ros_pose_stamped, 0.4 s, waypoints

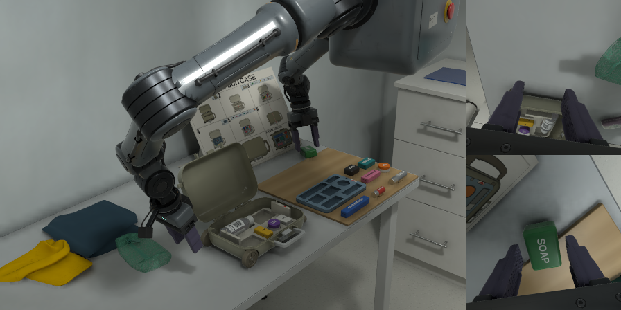R 446 -494 42, -21 5 -98, -66 -74 11, 56. L 351 290 118, -6 -37 -93, 99 -17 0, 49. Base. Camera -423 1209 877, 52 -75 -41, -83 -56 -4
right_pose: {position: {x: 0.4462, y: -0.4936, z: 0.0423}, orientation: {x: 0.927, y: -0.360, z: -0.108, w: 0.015}}
right_gripper: {position: 0.0565}
left_pose: {position: {x: 0.3506, y: 0.2901, z: 0.1176}, orientation: {x: 0.751, y: 0.632, z: -0.146, w: 0.122}}
left_gripper: {position: 0.0493}
base: {forward: 0.0000, left: 0.0000, turn_left: 0.000}

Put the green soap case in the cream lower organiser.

right_pose: {position: {x: 0.4440, y: -0.4929, z: 0.0290}, orientation: {x: 0.927, y: -0.360, z: -0.109, w: 0.017}}
right_gripper: {position: 0.0345}
left_pose: {position: {x: 0.3509, y: 0.2895, z: 0.1175}, orientation: {x: 0.751, y: 0.632, z: -0.146, w: 0.122}}
base: {forward: -0.0001, left: 0.0002, turn_left: 0.000}
